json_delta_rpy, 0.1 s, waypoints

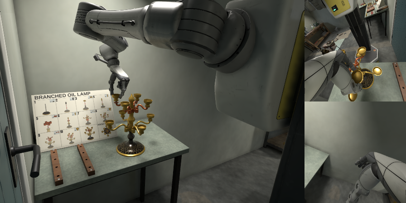R 564 -321 468, 2 7 -100, 99 -13 1, 104, tips 9 -10 133, 25 112 135, 7 113 135, -11 113 131. L 654 259 297, 2 17 -99, 79 60 12, 25, tips 14 -20 134, 16 -74 135, 7 -49 68, -11 -47 60. Base. Camera -258 509 543, 86 -43 -28, -43 -90 5

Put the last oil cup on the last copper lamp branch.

{"right": {"position": {"x": 0.0, "y": 0.4, "z": 0.0}, "thumb": {"thumb_x": 0.0, "thumb_y": 0.1, "thumb_z": 0.0}, "index": {"index_x": 0.0, "index_y": -0.1, "index_z": 0.0}, "ring": {"ring_x": 0.0, "ring_y": -0.1, "ring_z": 0.0}}, "left": {"position": {"x": -0.1, "y": -0.3, "z": -7.8}, "grip": 0.09, "thumb": {"thumb_x": -1.5, "thumb_y": -12.0, "thumb_z": -2.0}, "index": {"index_x": 1.6, "index_y": 12.0, "index_z": -2.9}, "middle": {"middle_x": 0.0, "middle_y": 0.4, "middle_z": 0.3}, "ring": {"ring_x": 0.0, "ring_y": 0.7, "ring_z": 0.3}}, "base": {"forward": -0.1, "left": 0.2, "turn_left": 0.0}}
